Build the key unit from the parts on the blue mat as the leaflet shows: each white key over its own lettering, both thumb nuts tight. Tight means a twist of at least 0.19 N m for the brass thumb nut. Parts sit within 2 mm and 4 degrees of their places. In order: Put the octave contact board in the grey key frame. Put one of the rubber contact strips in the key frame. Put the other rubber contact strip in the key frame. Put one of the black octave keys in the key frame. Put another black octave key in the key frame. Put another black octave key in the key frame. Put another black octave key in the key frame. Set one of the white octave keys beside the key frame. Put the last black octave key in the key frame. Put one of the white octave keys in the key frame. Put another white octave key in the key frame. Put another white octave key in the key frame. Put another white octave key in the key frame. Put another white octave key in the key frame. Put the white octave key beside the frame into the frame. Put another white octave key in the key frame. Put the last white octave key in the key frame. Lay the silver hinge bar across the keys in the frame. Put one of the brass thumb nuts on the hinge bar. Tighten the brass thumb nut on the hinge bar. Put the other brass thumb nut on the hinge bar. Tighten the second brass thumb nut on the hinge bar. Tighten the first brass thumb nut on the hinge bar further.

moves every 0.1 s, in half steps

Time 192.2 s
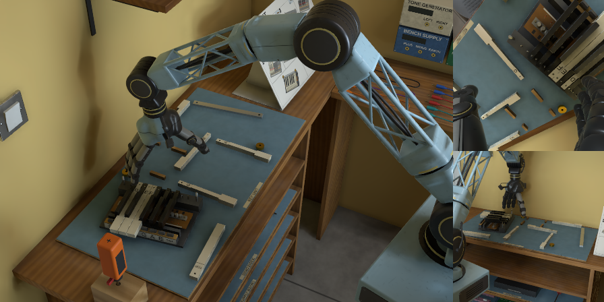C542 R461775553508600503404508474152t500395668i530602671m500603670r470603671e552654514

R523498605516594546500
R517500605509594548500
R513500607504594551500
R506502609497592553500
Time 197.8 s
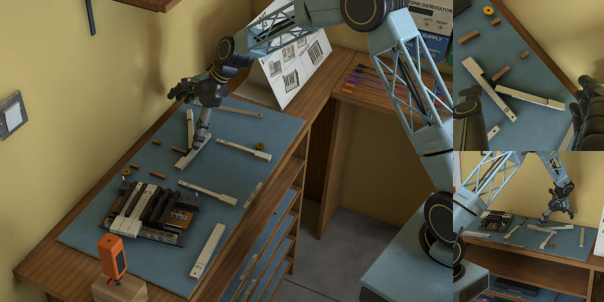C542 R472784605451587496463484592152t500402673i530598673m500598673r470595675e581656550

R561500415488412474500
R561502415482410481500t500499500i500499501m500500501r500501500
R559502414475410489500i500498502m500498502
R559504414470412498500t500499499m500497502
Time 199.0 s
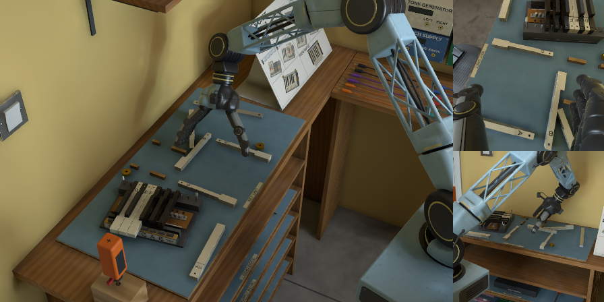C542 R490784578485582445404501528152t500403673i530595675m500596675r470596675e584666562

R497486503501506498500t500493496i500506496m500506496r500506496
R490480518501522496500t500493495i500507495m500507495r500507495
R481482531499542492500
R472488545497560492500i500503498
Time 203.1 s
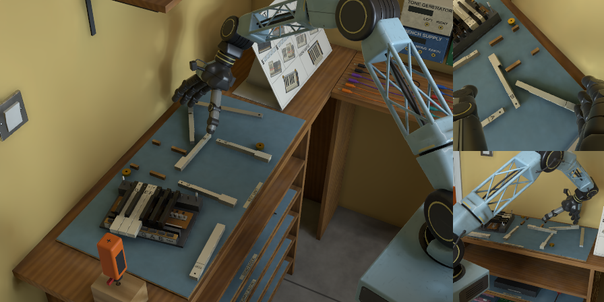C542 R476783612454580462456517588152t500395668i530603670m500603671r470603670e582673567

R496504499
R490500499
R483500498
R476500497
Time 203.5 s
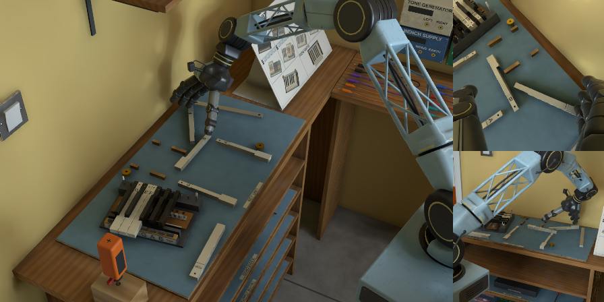C542 R474784611454580462456517588152t500395668i530603670m500603671r470603670e581674567

R473500498
R471500496
R477500499
R484498500
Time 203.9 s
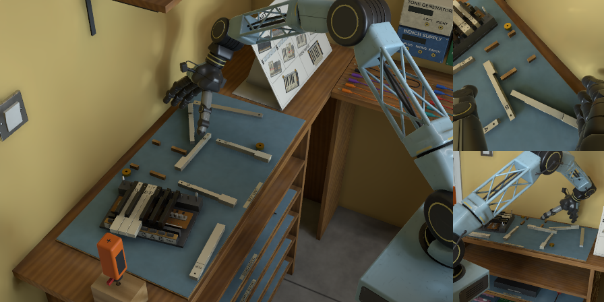C542 R469784611454580462456517588152t500395668i530603670m500603671r470603670e578677567

R494492500
R497486500502502501500
R500488503505506504500
R499498507508510507500
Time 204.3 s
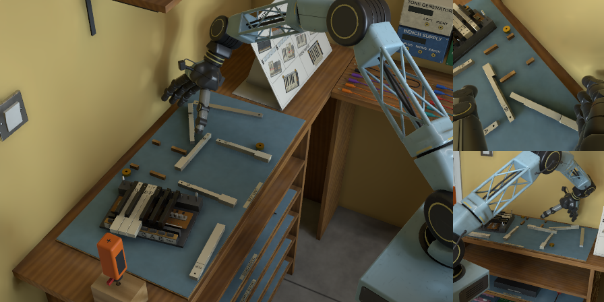C542 R468782611452580464458515589152t500395668i530603670m500603671r470603670e578676566

R501510514514518512500
R499514523522526517500
R500516524525532519500
R499516523525532519500
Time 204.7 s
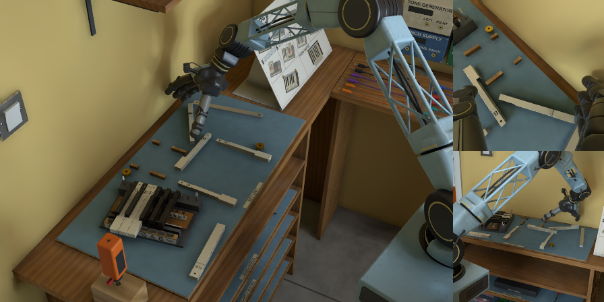C542 R468784616440578482471500596152t500395668i530603670m500603671r470603670e584669565

R500514518519526514500
R501508514514516512500
R500502506508508507500
hold
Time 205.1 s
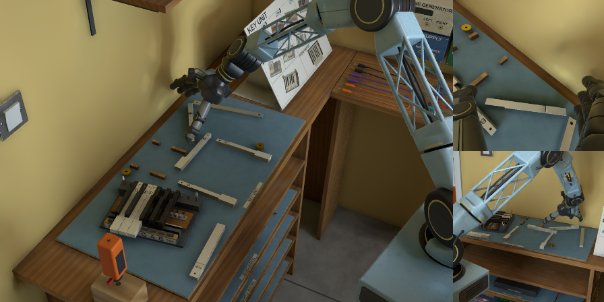C542 R467787619433574497484489598152t500395668i530603670m500603671r470603670e590667566

hold
hold
hold
hold
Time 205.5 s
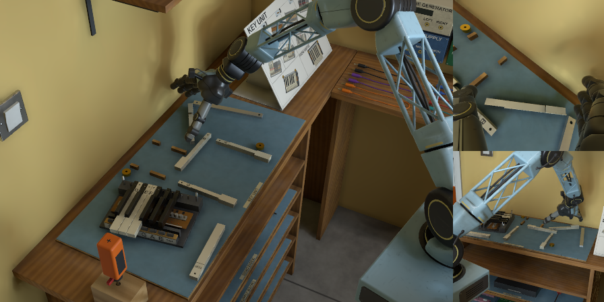C542 R468787619433574498485488598152t500395668i530603670m500603671r470603670e590667566

R504504483
R510508464
R512510452
R511512454
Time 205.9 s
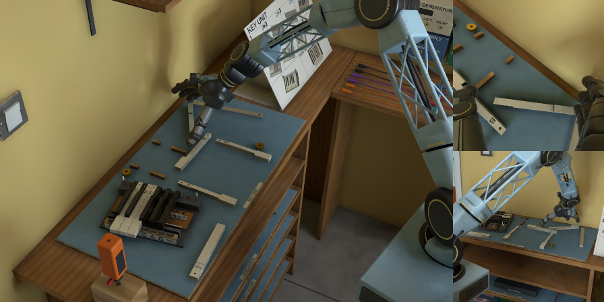C542 R469788613433574499485488598152t500395668i530603670m500603671r470603670e593665565

R506518471
R503518487
R501514498
R500510500
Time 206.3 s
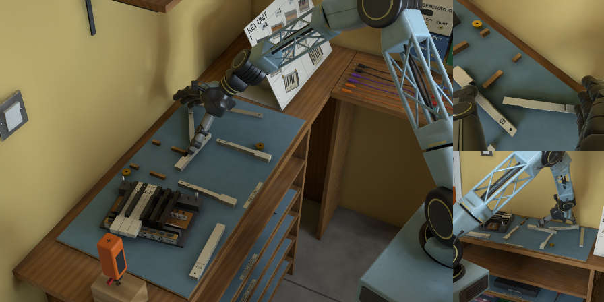C542 R470791609433574499485488598152t500395668i530603670m500603671r470603670e594665566

hold
hold
R494502500
R489502498
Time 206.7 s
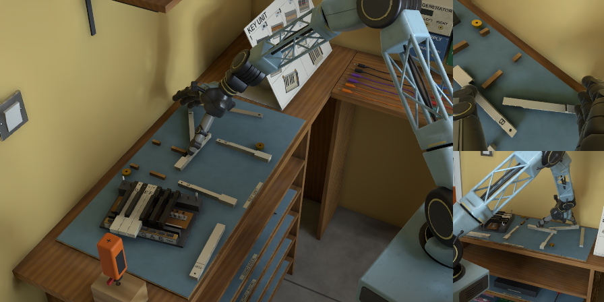C542 R469791609433574498485488598152t500395668i530603670m500603671r470604670e593666566

R481502497r500499501
R479500497
R477500499
R477500496t500501501
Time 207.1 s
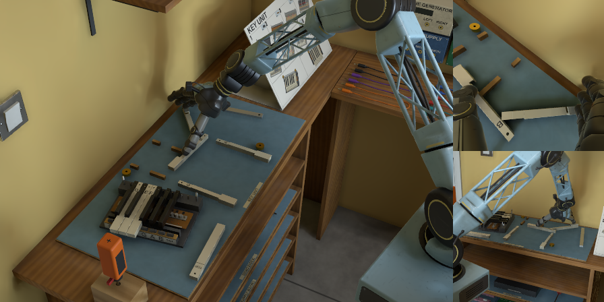C542 R465791609433574498485488598152t500394668i530603670m500603671r470604670e590667566

R479502497r500498501
R479502497t500502501
R483502498r500497502
R489500501
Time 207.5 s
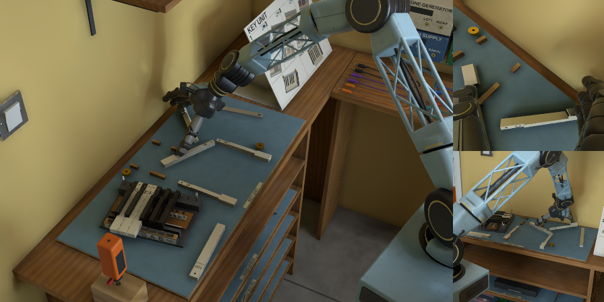C542 R462791608433574498484488598152t500394668i530603670m500603671r470603670e587667565

R496494502t500503501
R499488502
R505488510t500501501r500499500
R513492522t500499500r500501499
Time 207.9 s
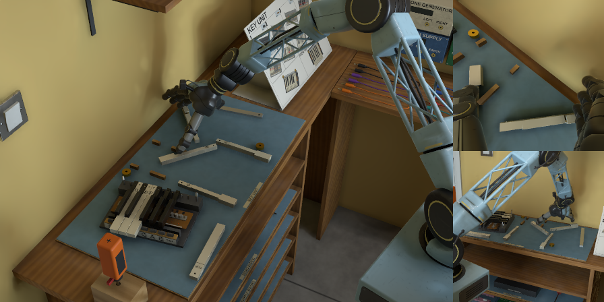C542 R462790609433574498484488598152t500396669i530603670m500603671r470601672e587667564

R523494538
R526492546
R524492542
R518496531
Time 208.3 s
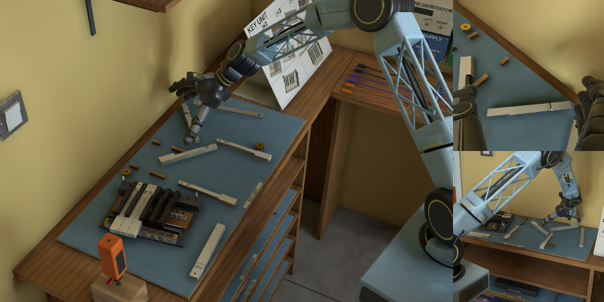C542 R467788618433574498484488598152t500395668i530603670m500603671r470602671e590667566

R510498516
R505498507
hold
hold
Re491496492
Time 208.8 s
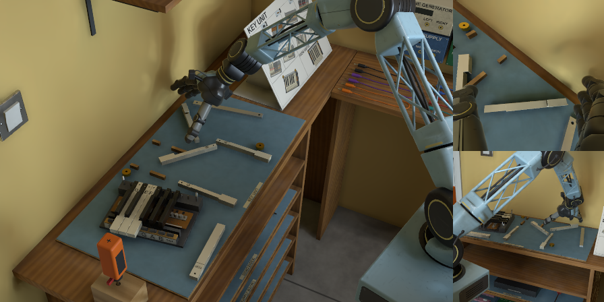C542 R468788619433574498485488598152t500395668i530603670m500603671r470602671e590668567

hold
Re479492484
hold
R500500500499496502500e490498494
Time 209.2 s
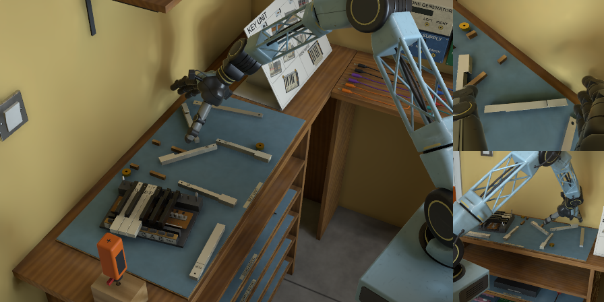C542 R467788619433574498484488598152t500395668i530603670m500603671r470602671e588666564

R506502502498494506500
R509504505497486516500
R513504506495480524500
R516504512492476530500
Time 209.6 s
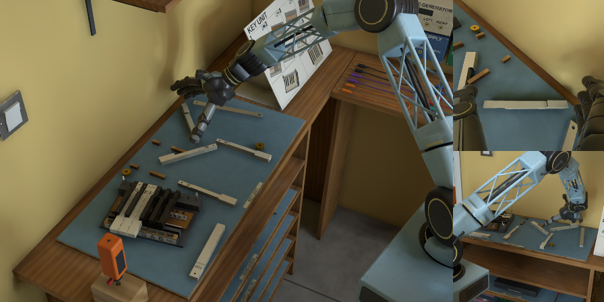C542 R469788619427568491477488597152t500395668i530603670m500603671r470602671e594671571

R514502512491476532500e564574569
R511502509494480529500e543562551
R509502505496484520500e521544531
R504498501497490513500e510524516
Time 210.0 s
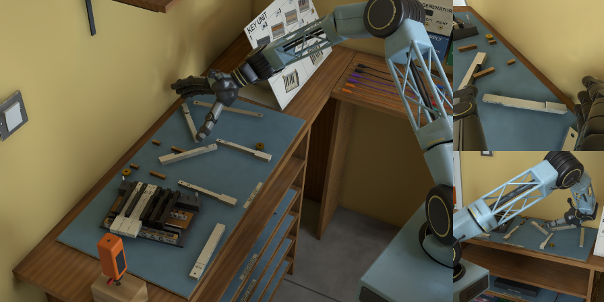C542 R471789621418553477465487593152t500395668i530603670m500603671r470602671e603683581

hold
hold
hold
R500504500
R498508499
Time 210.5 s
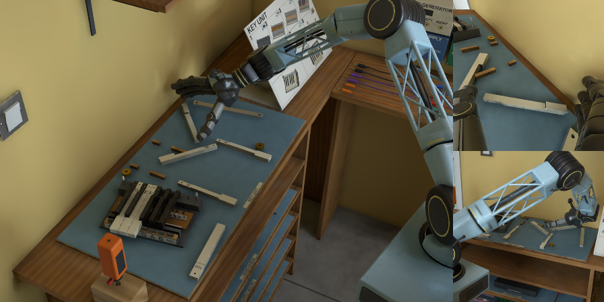C542 R471789621418551476465487593152t500395668i530603670m500603671r470602671e603684582

R498516499
R497522497499502502500e492510503
R500526497
R500524497
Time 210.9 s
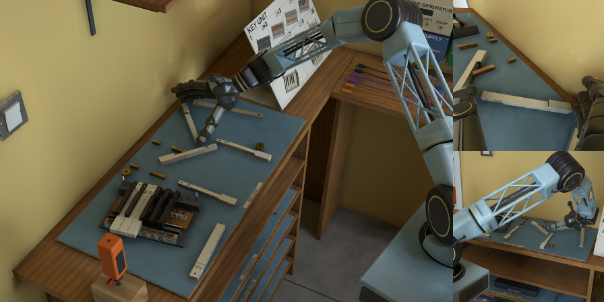C542 R471793620417550476465487593152t500395668i530603670m500603671r470602671e602686583

R502518501
R502512501
hold
hold
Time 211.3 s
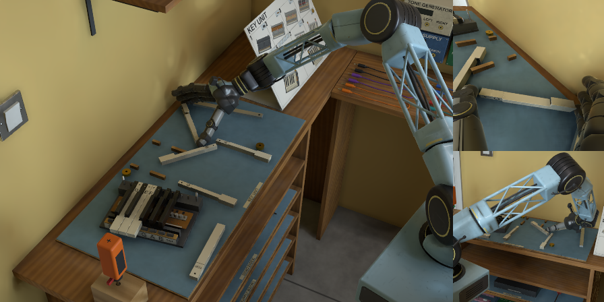C542 R471795621417550476466488593152t500396669i530603670m500603671r470603671e602688584

Rt500499499
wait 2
Rt500503502i500497502m500496503r500497502
Ri500496503m500494504r500495503
Ri500496503m500494504r500495503
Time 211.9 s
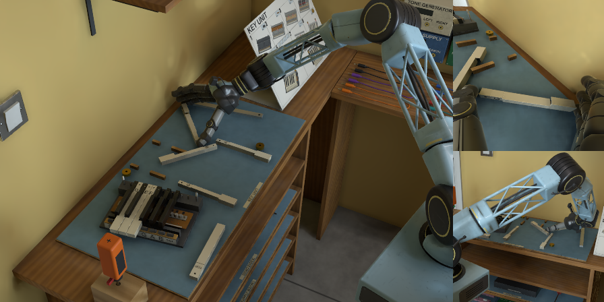C542 R471795620417550476465488593152t500396669i530601672m500600673r470601672e602688584

Rt500504503i500496503m500495503r500495503
Ri500496503
Rt500501501
Rt500503501i500499500m500498501r500499500
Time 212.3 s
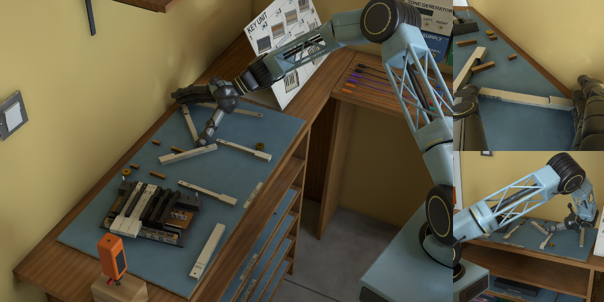C542 R471795620417550476465488593152t500397670i530596675m500595676r470598674e602688584

Rt500504502i500499500m500498501
Rt500506503i500498501m500496502r500497502
Rr500496502
hold
hold
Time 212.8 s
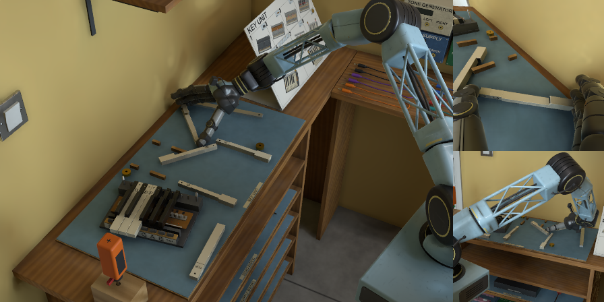C542 R471795620417550476465488593152t500397670i530594676m500592677r470598674e602688584

R499492502
R499476502
R498456499504500501500
R501442498506498500500
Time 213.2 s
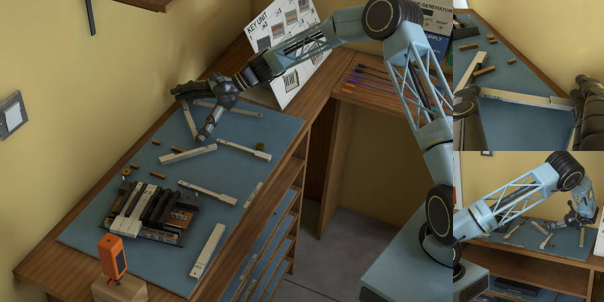C542 R471791620417550476465487593152t500399671i530594676m500591678r470599673e602685582

R504444498517492493500
R507456495529484485500
R509474489549470474500
R512486486563458467500
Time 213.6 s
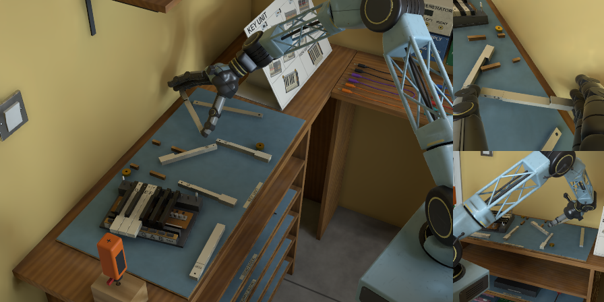C542 R473782619427565479450470581152t500399671i530594676m500591678r470599673e598673574

R513492488568448461500t500502502r500495503
R515494489566444457500
R513494488560438452500t500504502i500499500m500499500r500494503
R513496485556434451500i500498501m500498501r500494503
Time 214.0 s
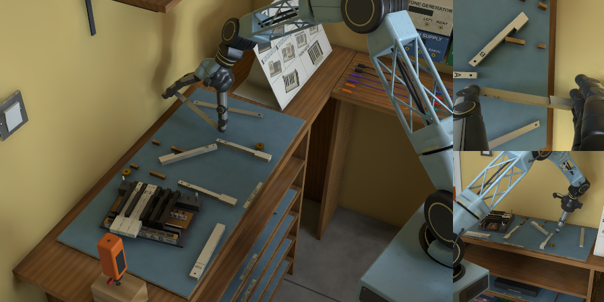C542 R476781617456589489415463538152t500399671i530593676m500591678r470598674e583663558

R513502488549432447500
R515510489543430445500t500503502
R511524491532438451500r500495503
R507540492524452460500
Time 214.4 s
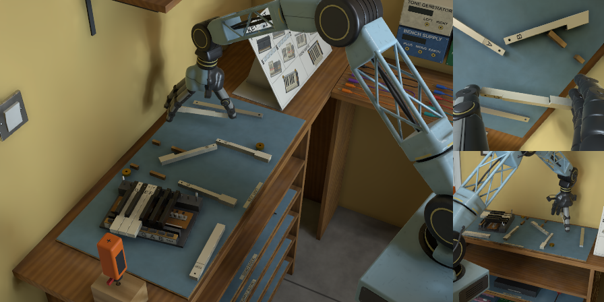C542 R479783615486599500401486493152t500398671i530592677m500590678r470598674e567663547

R507546498512470474500i500501500m500501500r500495502
R503540497507484485500
R501522498r500495502
R500508497
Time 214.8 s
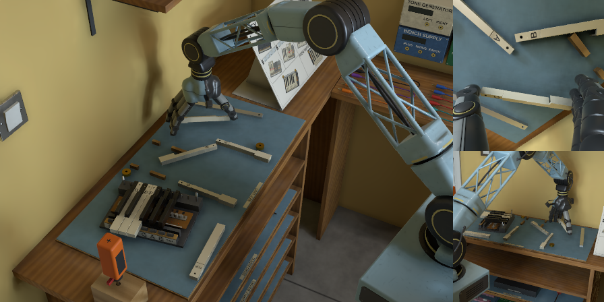C542 R481791615498600505402499478152t500399671i530593677m500591678r470598674e561667546

hold
hold
hold
R503504500
R503510500501502498500
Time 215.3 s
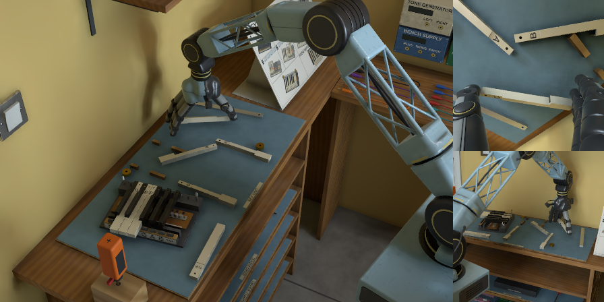C542 R481792615498600505402499478152t500399671i530593677m500591678r470598674e561667545

R504518501t500503501
R500520500
R502518501501500498500
R502514501
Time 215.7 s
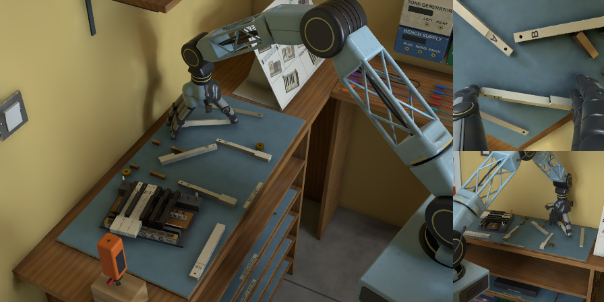C542 R481795615499600506402500479152t500399671i530593677m500591678r470599674e559669546

hold
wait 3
Rr500497502
Rt500501501r500499501
Rt500499500r500500499
